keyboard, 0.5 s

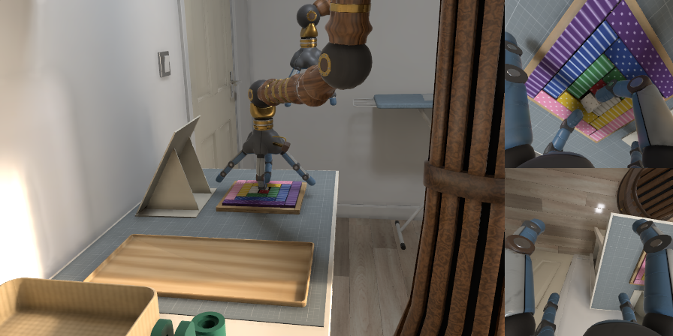R 195 243 1654, 0 100 0, -74 0 -67, 195, tips 0 -110 179, 109 0 179, 0 109 179, -109 0 179. L 21 459 1334, 0 100 0, -19 0 -98, 38, tips 0 29 163, 143 0 160, 0 -29 163, -145 0 158. Base. Camera 490, -1 29 96, 100 4 0

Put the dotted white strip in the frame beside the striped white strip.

L> d6 r73 s7 z6
